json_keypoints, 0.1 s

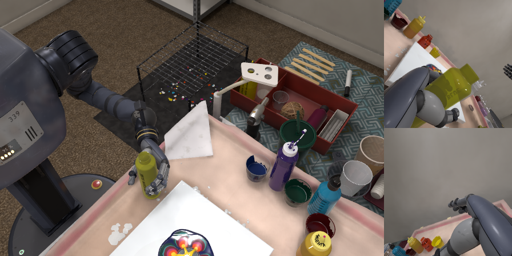R 571 -190 333, 28 91 -30, 96 -25 13, 96, tips 15 -12 123, 21 106 124, 4 106 125, -13 107 122, -28 104 102. L 358 146 110, 26 -96 -3, -97 -26 0, 34, tips 15 -20 124, 21 -71 126, 4 -68 125, -12 -69 122, -28 -70 109. Camera 743 -91 915, -40 45 -80, 77 64 -2
{"right": {"points": [538.3, -299.7, 368.7, 515.8, -175.8, 325.1, 627.1, -204.7, 340.0], "thumb": [14.9, -12.0, 123.1], "index": [21.1, 105.6, 124.2], "middle": [3.9, 106.3, 125.3], "ring": [-12.6, 106.7, 121.6], "little": [-28.1, 104.3, 102.2]}, "left": {"points": [326.3, 262.2, 114.5, 331.5, 139.4, 110.3, 383.9, 153.6, 110.4], "thumb": [15.2, -20.5, 124.5], "index": [20.7, -71.1, 125.6], "middle": [4.3, -68.5, 125.3], "ring": [-12.3, -68.6, 121.5], "little": [-27.8, -69.5, 109.2]}}

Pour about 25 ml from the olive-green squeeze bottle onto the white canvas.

{"right": {"points": [538.2, -299.7, 368.9, 515.7, -175.8, 325.2, 627.1, -204.6, 340.1]}, "left": {"points": [326.3, 262.2, 114.5, 335.9, 140.6, 110.3, 379.5, 152.4, 110.4], "thumb": [15.2, -25.5, 124.5], "index": [20.7, -65.1, 125.6], "middle": [4.3, -63.5, 125.3], "ring": [-12.3, -63.6, 121.5], "little": [-27.9, -64.5, 109.2]}}
